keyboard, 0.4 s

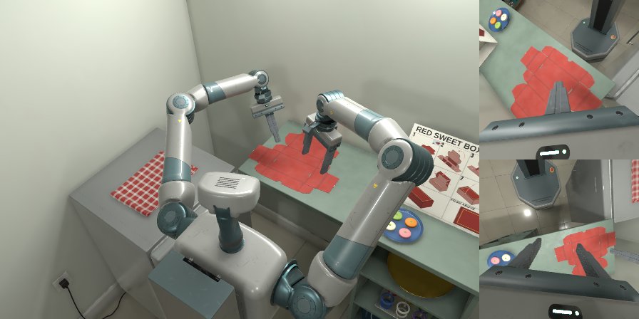R 164 1055 1044, -15 99 6, -51 -13 85, 91. L 49 1184 1310, 25 88 -41, -96 18 -20, 0. Base. Camera 1316, -6 70 71, 100 9 0

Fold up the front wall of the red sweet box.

R> a44 f53 w49 i1 e12 j5 x12 L> d2 f36 w3 k8 q12 l2
